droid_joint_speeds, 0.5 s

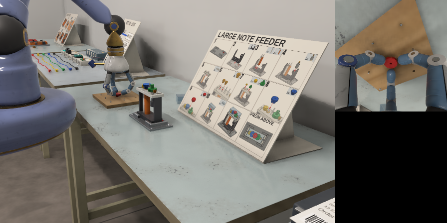R joints -71 47 -58 119 58 48 -51, 422 164 21, 0 0 -100, 89 47 0, 28, tips 0 -21 132, 19 11 132, -19 11 132. Torso joints 499. Base. Camera 10 -937 340, 47 82 -32, 87 -49 1

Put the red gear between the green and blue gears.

[0.00, 0.00, 0.00, 0.00, 0.00, 0.00, 0.00, 0.90, 0.000, 0.010, 0.000, -0.011, -0.007, 0.000, 0.011, -0.005, 0.000, 0.000, 0.000, 0.000, 0.000]
